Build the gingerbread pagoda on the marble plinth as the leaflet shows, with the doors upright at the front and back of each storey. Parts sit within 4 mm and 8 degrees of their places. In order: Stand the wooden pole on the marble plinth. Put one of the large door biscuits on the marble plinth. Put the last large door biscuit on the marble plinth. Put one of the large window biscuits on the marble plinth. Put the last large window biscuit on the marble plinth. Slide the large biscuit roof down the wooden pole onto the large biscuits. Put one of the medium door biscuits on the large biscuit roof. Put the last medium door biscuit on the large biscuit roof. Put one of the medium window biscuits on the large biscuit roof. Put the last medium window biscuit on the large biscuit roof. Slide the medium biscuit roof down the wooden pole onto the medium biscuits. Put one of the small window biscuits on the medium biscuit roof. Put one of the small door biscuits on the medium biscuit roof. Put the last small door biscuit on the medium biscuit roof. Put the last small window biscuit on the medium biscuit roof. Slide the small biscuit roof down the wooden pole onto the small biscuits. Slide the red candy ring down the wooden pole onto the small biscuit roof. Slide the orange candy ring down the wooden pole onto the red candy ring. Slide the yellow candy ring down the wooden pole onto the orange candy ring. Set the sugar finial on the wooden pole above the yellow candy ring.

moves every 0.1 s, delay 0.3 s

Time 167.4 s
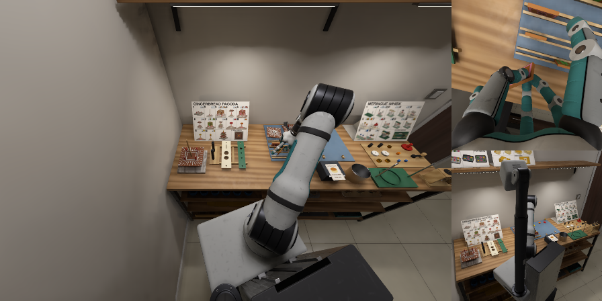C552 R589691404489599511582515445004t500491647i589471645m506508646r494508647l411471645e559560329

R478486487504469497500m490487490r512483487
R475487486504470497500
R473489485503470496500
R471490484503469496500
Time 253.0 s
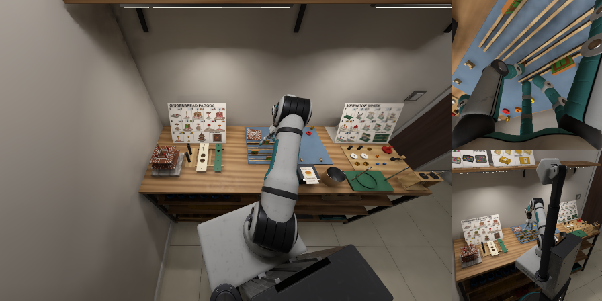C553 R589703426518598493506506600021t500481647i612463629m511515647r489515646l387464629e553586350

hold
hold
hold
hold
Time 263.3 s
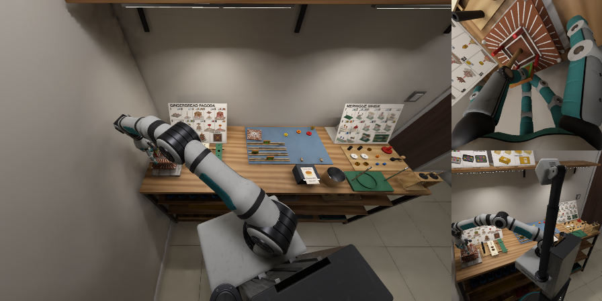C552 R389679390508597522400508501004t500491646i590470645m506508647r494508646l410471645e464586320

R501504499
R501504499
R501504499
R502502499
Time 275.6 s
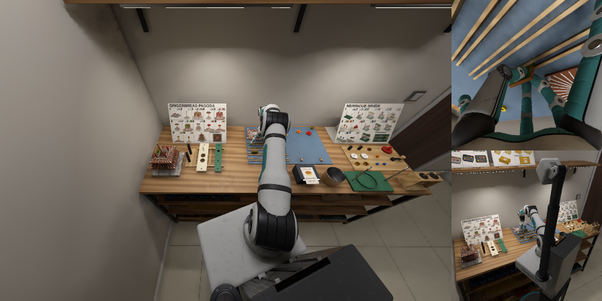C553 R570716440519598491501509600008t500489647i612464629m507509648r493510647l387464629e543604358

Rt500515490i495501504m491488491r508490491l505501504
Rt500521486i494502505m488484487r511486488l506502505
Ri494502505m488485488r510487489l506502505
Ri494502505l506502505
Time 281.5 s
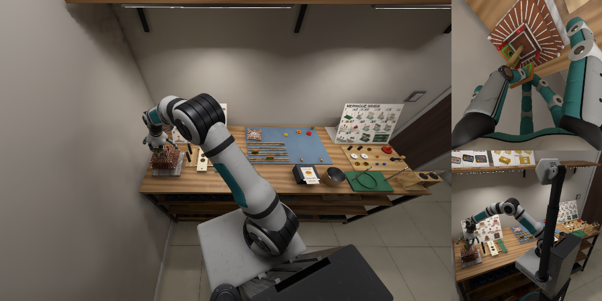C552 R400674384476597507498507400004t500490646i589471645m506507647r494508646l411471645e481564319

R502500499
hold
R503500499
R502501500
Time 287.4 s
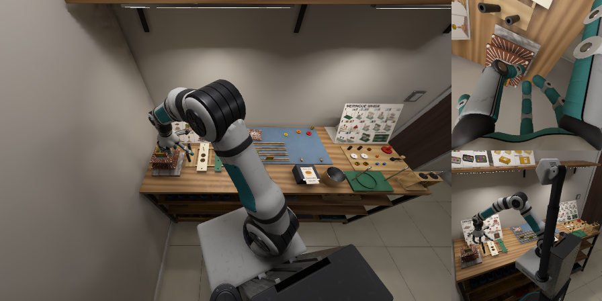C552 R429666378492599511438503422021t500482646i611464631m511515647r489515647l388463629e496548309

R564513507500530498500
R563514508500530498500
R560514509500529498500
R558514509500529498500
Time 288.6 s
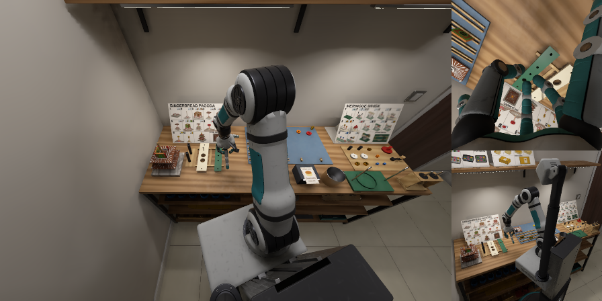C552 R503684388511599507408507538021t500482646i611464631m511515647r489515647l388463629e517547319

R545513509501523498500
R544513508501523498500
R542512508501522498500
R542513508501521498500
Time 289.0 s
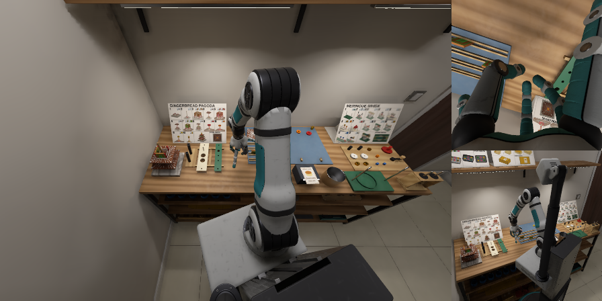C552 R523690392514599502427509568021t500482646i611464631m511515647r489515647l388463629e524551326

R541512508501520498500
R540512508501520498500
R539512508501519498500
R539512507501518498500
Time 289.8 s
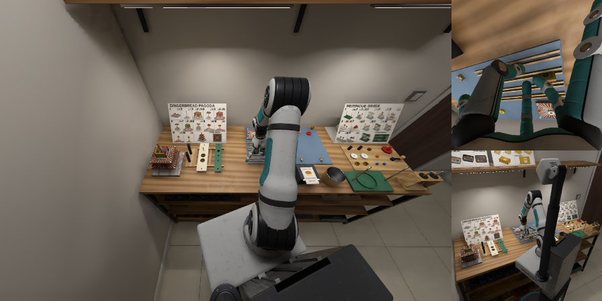C552 R558701399518598494480509597021t500482646i611464631m511515647r489515647l388463629e539563338

R513504502500506499500
R503500500
hold
hold
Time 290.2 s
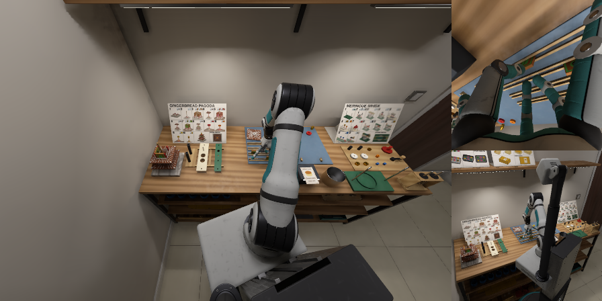C552 R570706402519598491501509600021t500482646i611464631m511515647r489515647l388463629e544568342

hold
hold
R499499499
hold
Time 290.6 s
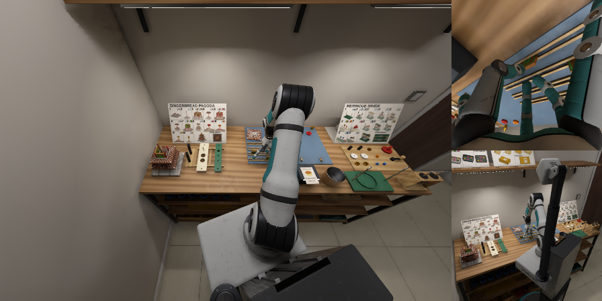C552 R570706402519598491501509600021t500482646i611464631m511515647r489515647l388463629e544568342

R499499499
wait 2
R500511499
R500522499
R500525499
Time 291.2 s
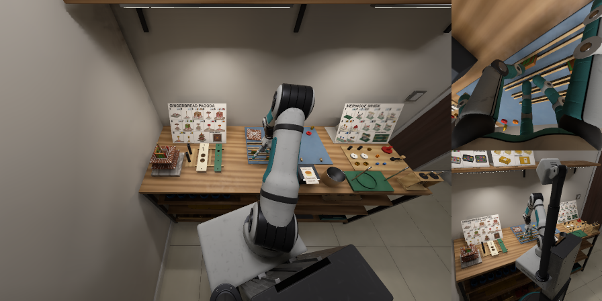C552 R570706402519598491501509600021t500482646i611464631m511515647r489515647l388463629e544568342

R500520499501500500500
R500511498
R500503498
hold
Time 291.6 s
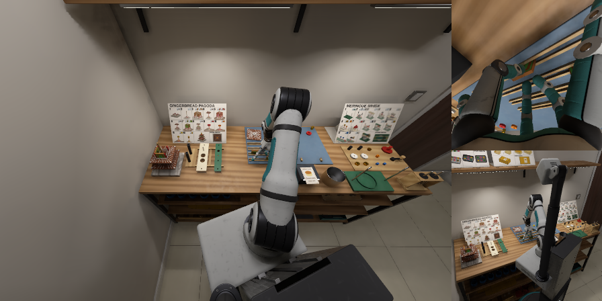C552 R570714402519598490501509600021t500482646i611464631m511515647r489515647l388463629e544574346

hold
Rt500503500m498497500r502497500
Rt500505500m497496500r503495500
Rm497496500r503495500
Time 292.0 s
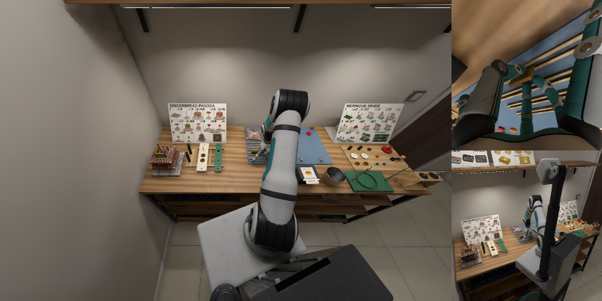C552 R570716402519598491501509600021t500482646i611464631m511515647r489515647l388463629e545574346

Rt500505500m496495499r504495499
Rt500505500m496495499r504495499
Rt500505500m497496500r504495500
Rt500500499r501500500
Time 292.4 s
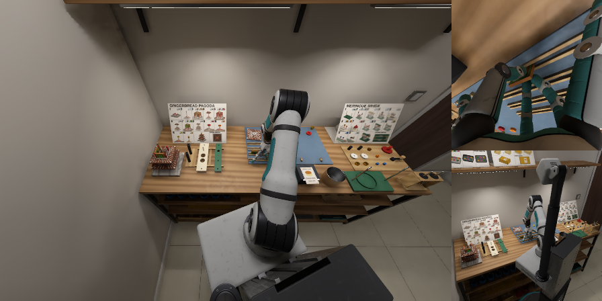C552 R570716402519598491501509600010t500487646i611464631m508511647r492510647l388463629e545574346

Rt500507495i500500499m496495496r505494495l501501502
Rt500515490i498501502m492490491r508489490l504501504
Rt500520488i495502504m489486488r511485488l506502505
Rt500518488i494502505r510486489l506502505
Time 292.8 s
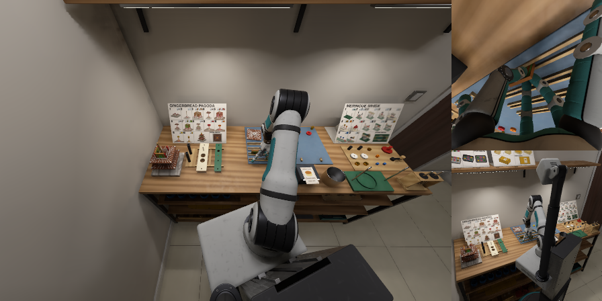C552 R570716402519598491501509600006t500488647i611464631m507508648r493508647l388463629e545574346

Ri494502505l506502505
Ri494502505l506502505
Rt500517489l506502504
Rl506502504
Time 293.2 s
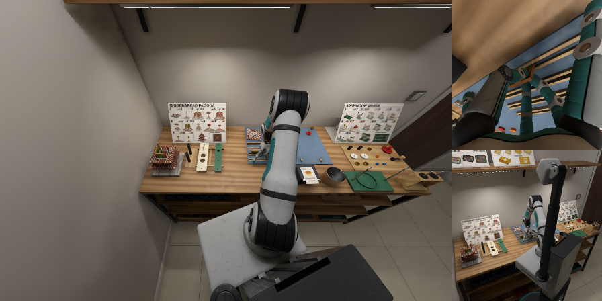C552 R570716402519598491501509600004t500490646i604466637m506508646r494508646l394466635e545574346

R500494499r510486489l506502504
R500486499m490487490l507502504
R497475499500502500500
R491465499500505500500
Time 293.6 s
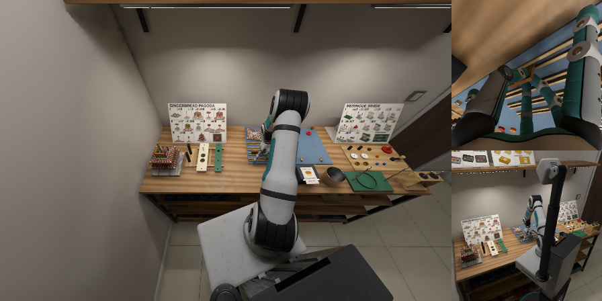C552 R570715402519598491501509600004t500490646i600468640m506508646r494508646l401468640e545574346

R478459499500507499500l504501502
R461458498499508498500
R448461499499506498500
R442466499499502498500l502501501
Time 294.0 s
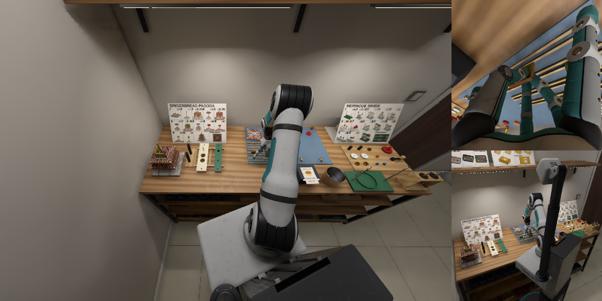C552 R567704402519598491506508599004t500490646i600468640m506508646r494508646l407470643e543568342

R441472499499499498500
R441477499500497499500
R444481498500496499500
R448483498500497499500
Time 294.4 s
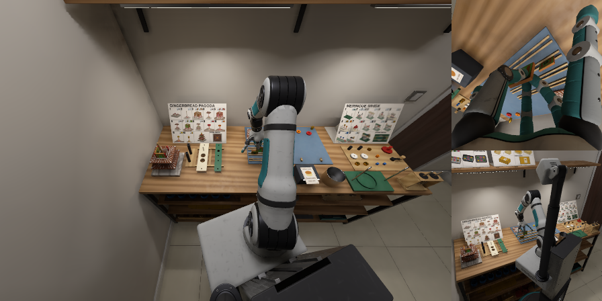C552 R542688402522597489512509599004t500490646i600468640m506508646r494508646l410471645e529558334

R451484498500497500500
R453485499500497500500
R455487499500497499500
R457488498500497499500
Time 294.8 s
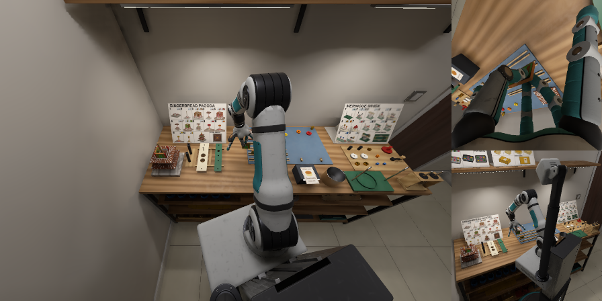C552 R519680402524596490507508599004t500490646i600468640m506508646r494508646l410471645e519555330

R461489498500497499500
R465489498500497500500
R474492499500498500500
hold
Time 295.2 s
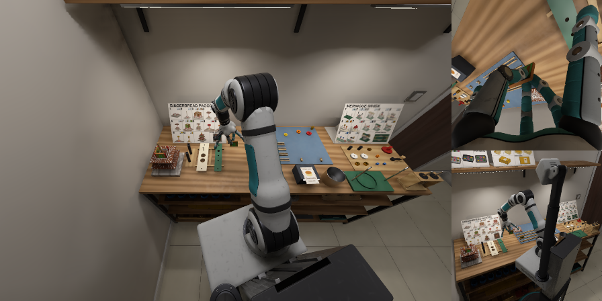C552 R501675401527596492502508600004t500490646i600468640m506508646r494508646l410471645e511555328

R499499500
Rr511487489
hold
hold
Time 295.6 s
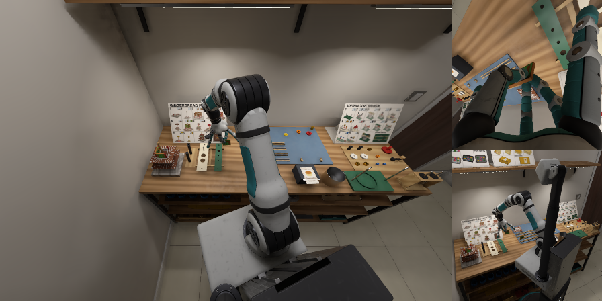C552 R494673401527596492501508600004t500490646i600468640m506508646r494508646l410471645e508556328

hold
R503499499
hold
hold
hold
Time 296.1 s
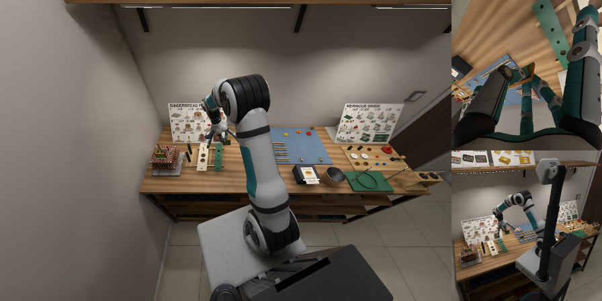C552 R494673401527596492501508600004t500491646i600468640m506508646r494508646l410471645e508556328

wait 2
B501502500
B501503500
B502505500
B502506500
B503507500
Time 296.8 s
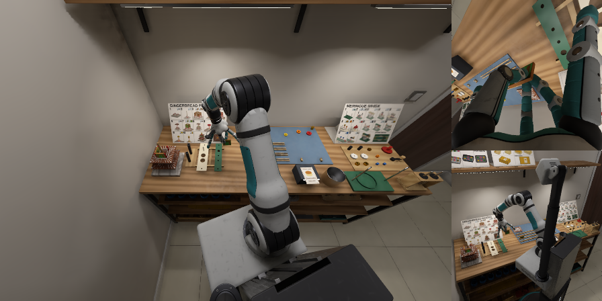C552 R494673401527596492501508600004t500491646i600468640m506508646r494508646l410471645e507555328

B503507500
B503508500
B503509500
B504510500
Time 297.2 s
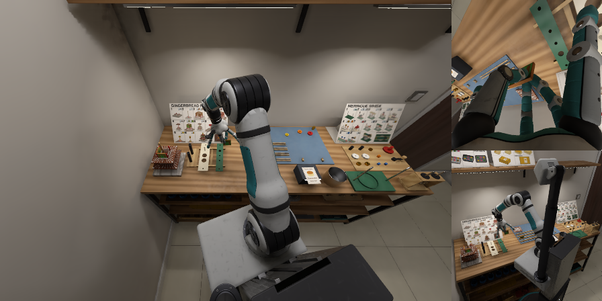C552 R494673401527596492501508600004t500491646i600468640m506508646r494508646l410471645e508555328

B504510500
B504510500
B504510500
B504510500
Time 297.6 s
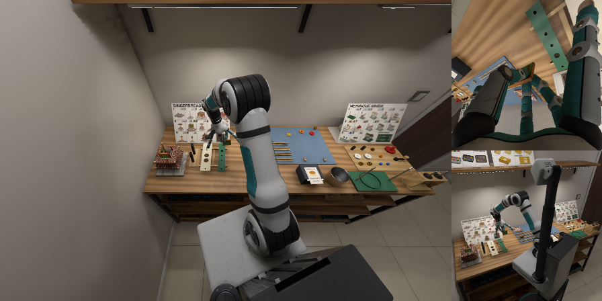C552 R494673401527596492501508600004t500491646i600468640m506508646r494508646l410471645e508555328

B503509500
B503508500
B503508500
B503507500
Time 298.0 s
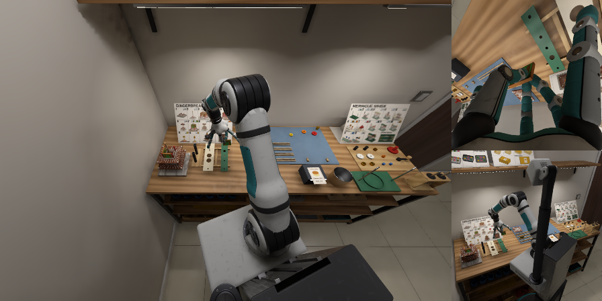C552 R494673401527596492501508600004t500491646i600468640m506508646r494508646l410471645e508555328

Rt500518488m490488490 B502506500
B502505500
B502504500
B501503500
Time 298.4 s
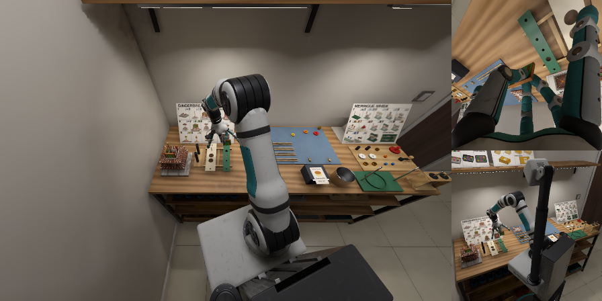C552 R494673401527596492501508600004t500491646i600468640m506508646r494508646l410471645e508555328

hold
hold
hold
B501500500
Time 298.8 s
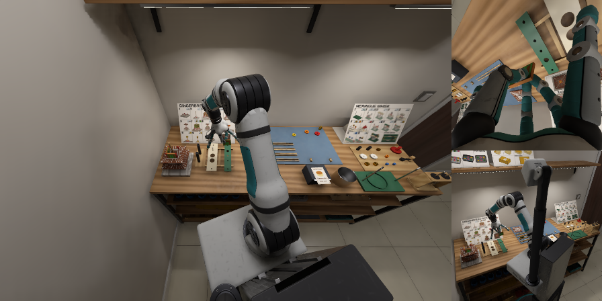C552 R494673401527596492501508600004t500491646i600468640m506508646r494508646l410471645e508555328

B501501500
B501502500
hold
B501502500
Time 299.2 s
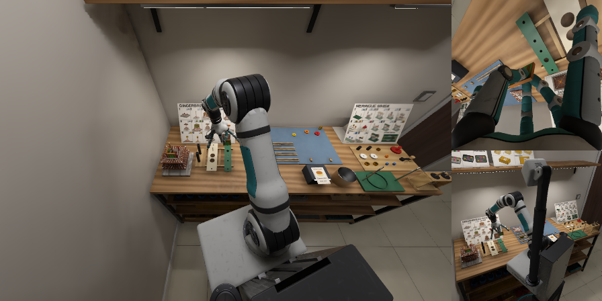C552 R494673401527596492501508600004t500491646i600468640m506508646r494508646l410471645e508555328

B501503500
B501503500
B501503500
B501503500
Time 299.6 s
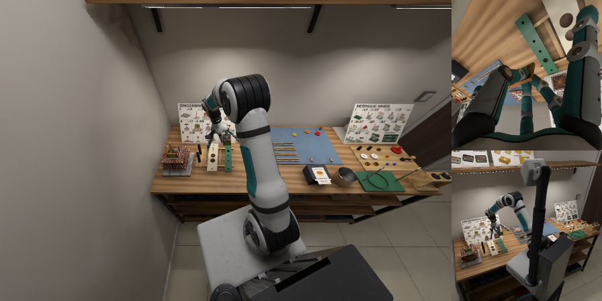C552 R494673401527596492501508600004t500491646i600468640m506508646r494508646l410471645e508555328

B501504500
B501504500
B502504500
B502504500
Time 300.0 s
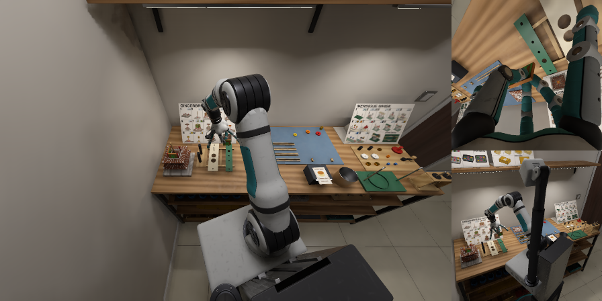C552 R494673401527596492501508600004t500491646i600468640m506508646r494508646l410471645e508555328

B502504500
B502505500
B502505500
B502505500
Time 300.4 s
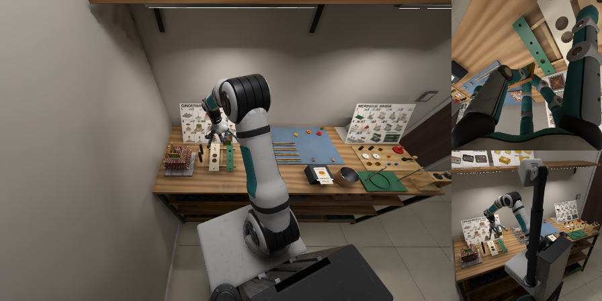C552 R494673401527596492501508600004t500491646i600468640m506508646r494508646l410471645e508555328

B502505500
B502505500
B502505500
B502505500
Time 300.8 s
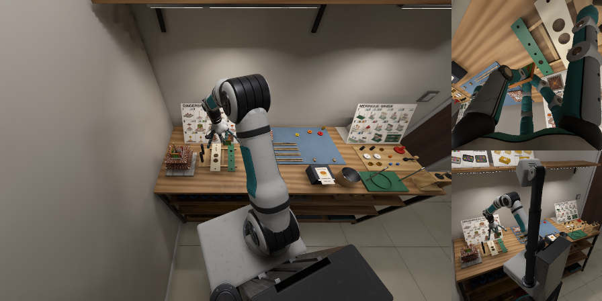C552 R494673401527596492501508600004t500491646i600468640m506508646r494508646l410471645e508555328

B502505500
B502505500
B502505500
B502505500
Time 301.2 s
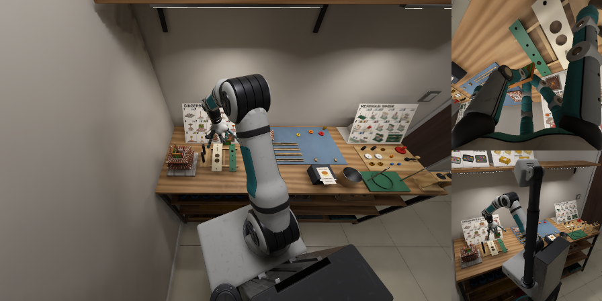C552 R494673401527596492501508600004t500491646i600468640m506508646r494508646l410471645e508555328

Rm489489490 B502505500
B502505500
B501505500
B501505500
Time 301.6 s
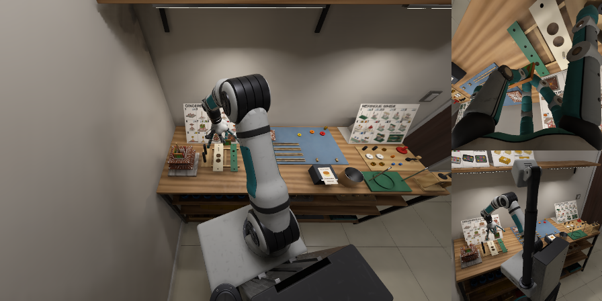C552 R494673401527596492501508600004t500491646i600468640m506508646r494508646l410471645e508555328

B502505500
B502504500
B502504500
B501504500
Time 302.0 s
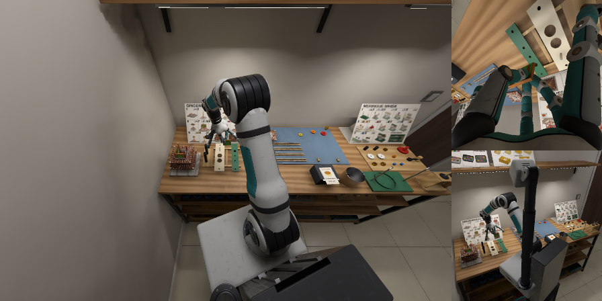C552 R494673401527596492501508600004t500491646i600468640m506509646r494508646l410471645e508555328

B501504500
B501503500
B501503500
B501503500
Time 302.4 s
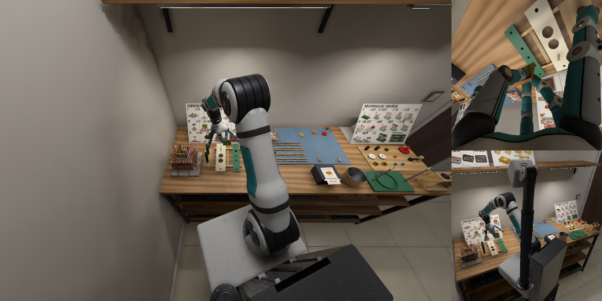C552 R494673401527596492501508600004t500491646i600468640m506509646r494508646l410471645e508555327

hold
B501502500
hold
B501501500
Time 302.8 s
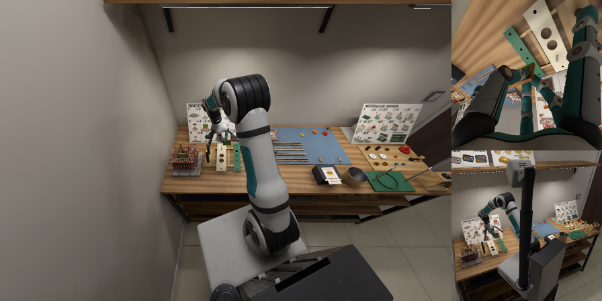C552 R494673401527596492501508600004t500491646i600468640m506509646r494508646l410471645e508555328

B501501500
hold
hold
B502506500
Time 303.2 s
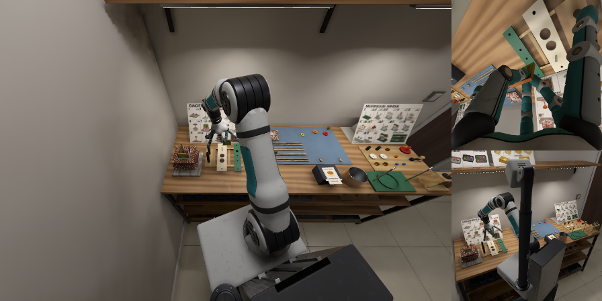C552 R494673401527596492501508600004t500491646i600468640m506509646r494508646l410471645e508555328

B507519500
B512533500
B516540500
B515539500
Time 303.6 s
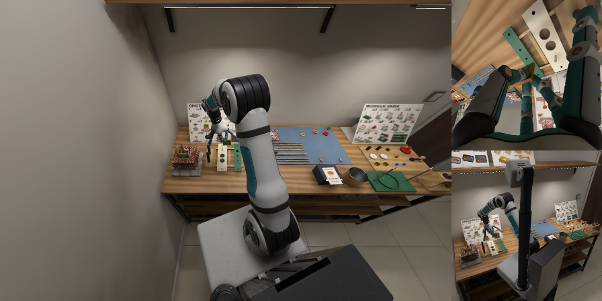C552 R493673401527596492501508600004t500491646i600468640m506509646r494508646l410471645e505556328

B511529500
Rm490488491r512487489 B505513500
hold
hold
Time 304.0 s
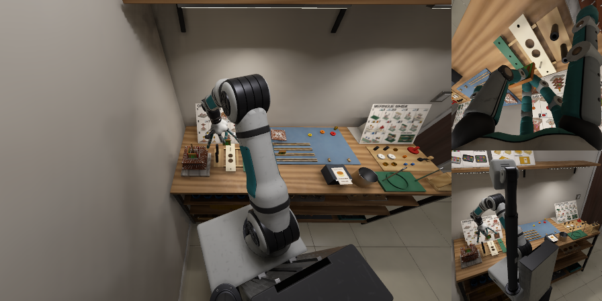C552 R494673401527596492501508600004t500491646i600468640m506509646r494508646l410471645e509556328

hold
hold
hold
hold
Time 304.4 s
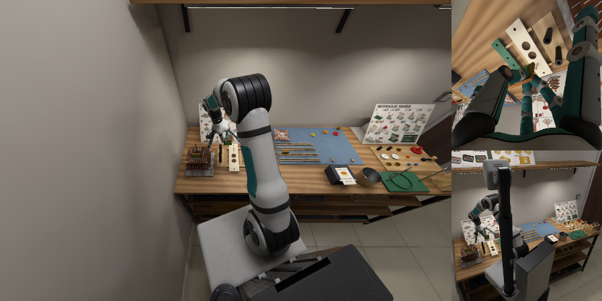C552 R494673401527596492501508600004t500491645i600468640m506509646r495508646l410471645e507555328

hold
hold
R498486501500504500500
R491473504500508500500
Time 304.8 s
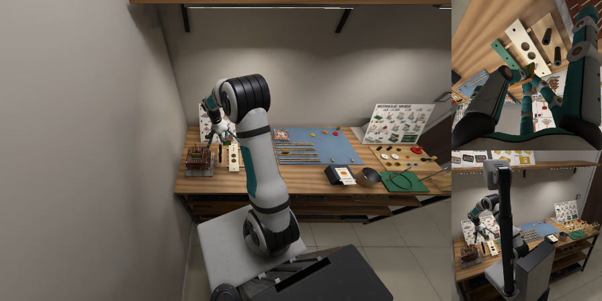C552 R494673401527596492501508600004t500491645i600468640m506509646r495508646l410471645e508555328

R474467510501508501500
R457471514500506500500
R443482514500502500500
R439495511500498500500
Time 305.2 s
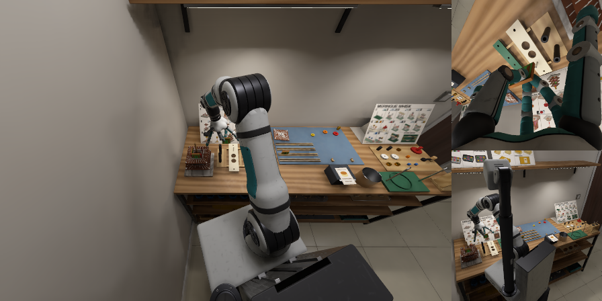C552 R491666403526596490508508599004t500491645i600468640m506509646r495508646l410471645e507555327

R445508503500495500500
R454516494500495500500
R463520488500496501500
R470521486500496501500
